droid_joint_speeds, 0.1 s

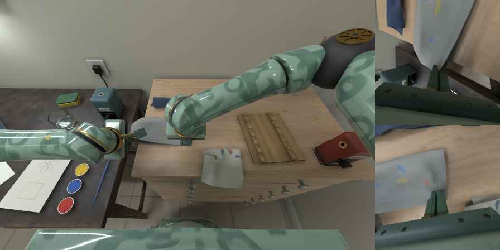R joints 105 9 -111 113 95 -89 135, 421 4 845, 27 0 -96, -1 -100 -1, 2. L joints 77 58 -95 141 59 -100 30, 428 209 843, 56 1 -83, -83 0 -56, 2. Torso joints 258. Base. Head 0 55. Camera 172 0 1281, 57 0 -82, 0 -100 0

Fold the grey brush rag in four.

[-0.03, -0.02, -0.01, -0.03, -0.03, 0.01, -0.01, 0.97, -0.03, 0.02, -0.01, -0.02, -0.06, 0.06, -0.04, 0.97, 0.000, 0.000, 0.000, 0.00, 0.00, 0.00]
